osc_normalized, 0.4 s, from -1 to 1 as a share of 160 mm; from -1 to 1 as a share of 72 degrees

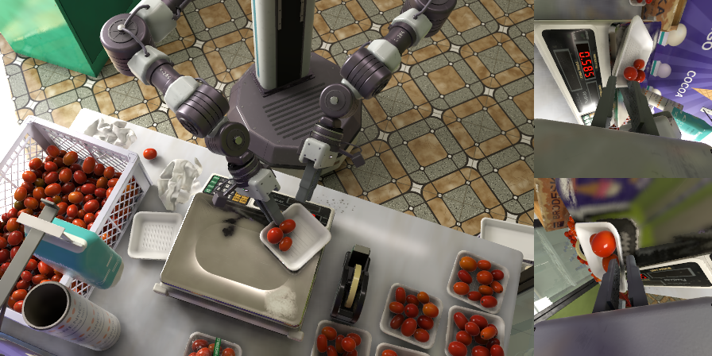R 650 -375 124, 65 19 -74, -65 -35 -67, 13. L 637 -312 152, 53 -61 -59, 25 -55 80, 22. Camera 994 -534 1156, -40 16 -90, 41 91 -2

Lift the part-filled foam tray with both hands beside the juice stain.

[0.002, -0.003, -0.008, -0.041, 0.073, -0.034, 0.75, 0.002, 0.000, -0.001, 0.000, 0.000, 0.000, 0.57]
